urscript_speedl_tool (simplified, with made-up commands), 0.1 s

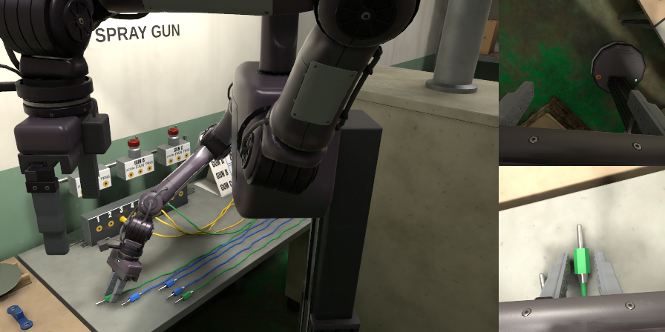R -373 829 952, -38 87 -33, -65 1 76, 28. L -190 242 412, 0 100 0, -7 0 100, 110. Base. Camera 846, 1 40 92, 100 -3 0

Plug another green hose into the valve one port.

right: speedl(in_tool([0.001, -0.003, -0.004, 0.00, 0.00, 0.00]), a=5)
right: rq_move(255)
left: speedl(in_tool([0.000, 0.000, 0.000, 0.00, 0.00, 0.00]), a=5)
left: rq_move(0)
set_base([0.000, 0.000, 0.00])
